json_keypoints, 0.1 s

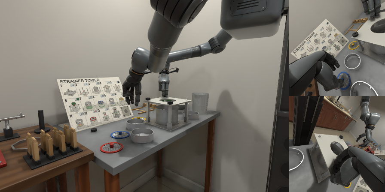R 506 -160 159, 1 -1 -100, -44 90 -2, 36, tips 17 21 124, 26 74 125, 6 73 125, -13 40 64. L 471 196 165, -2 2 -100, -94 35 2, 38, tips 17 -19 124, 26 -74 124, 6 -74 124, -13 -40 66. Base. Camera -35 775 312, 60 -79 -15, -80 -61 0
{"right": {"points": [505.1, -158.4, 279.2, 518.8, -184.9, 159.7, 494.0, -134.9, 158.8], "thumb": [16.8, 21.2, 123.6], "index": [26.0, 73.7, 124.9], "middle": [5.6, 73.2, 125.0], "ring": [-13.2, 40.3, 64.2]}, "left": {"points": [472.4, 193.6, 285.2, 443.4, 206.4, 165.9, 497.7, 186.1, 164.6], "thumb": [16.9, -19.4, 123.7], "index": [26.0, -73.9, 124.5], "middle": [5.6, -73.6, 124.4], "ring": [-13.1, -40.4, 66.3]}, "base": [0.0, 0.0, 0.000]}

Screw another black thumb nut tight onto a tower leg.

{"right": {"points": [506.0, -157.2, 280.1, 527.5, -175.9, 160.3, 485.2, -140.1, 159.9], "thumb": [16.5, 21.0, 123.6], "index": [25.9, 72.4, 124.9], "middle": [5.6, 73.3, 125.0], "ring": [-13.2, 40.4, 66.2]}, "left": {"points": [472.6, 193.9, 285.1, 443.5, 206.6, 165.8, 497.8, 186.4, 164.5], "thumb": [16.7, -19.2, 123.9], "index": [25.9, -74.3, 124.8], "middle": [5.6, -73.5, 124.3], "ring": [-13.3, -40.7, 66.2]}}
